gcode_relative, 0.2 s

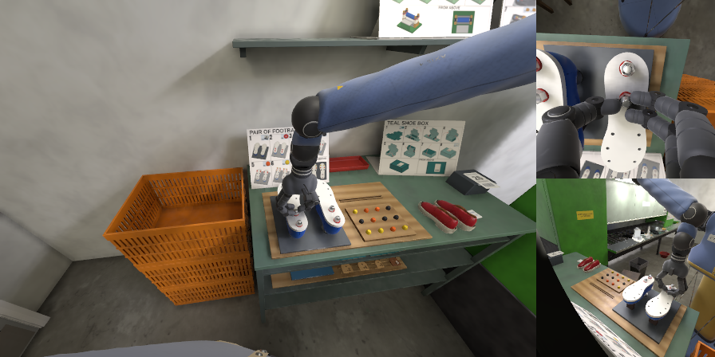R 569 95 133, 0 0 -100, -46 89 0, 9, tips 0 -18 159, 15 16 161, -15 10 160. Base. Camera 136 29 639, 72 29 -64, 37 -93 0

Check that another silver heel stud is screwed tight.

G91 G1 X0.4 Y-0.4 Z0.4 A-0.2 B0.0 C-5.3 S0.0
M100 (thumb) 0.0 6.2 -3.5
M100 (index) 0.0 -4.8 -2.9
M100 (middle) 0.0 -0.5 -2.5
